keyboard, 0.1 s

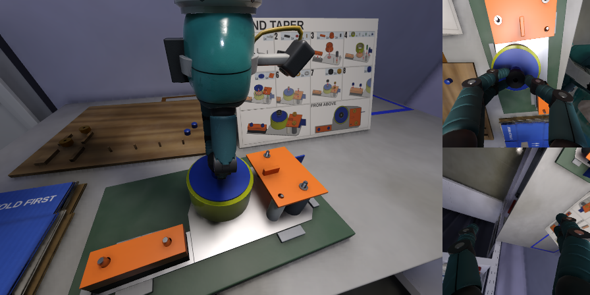R 331 -20 6, 26 94 22, -66 0 75, 126, tips 0 -75 146, 12 74 147, -12 74 147. L -2 141 147, 0 100 2, 10 2 -99, 23, tips 0 21 145, 12 -18 147, -12 -20 147. Base. Head 28 40. Camera 254, 0 64 77, 100 0 0

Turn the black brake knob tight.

L> e12 x15
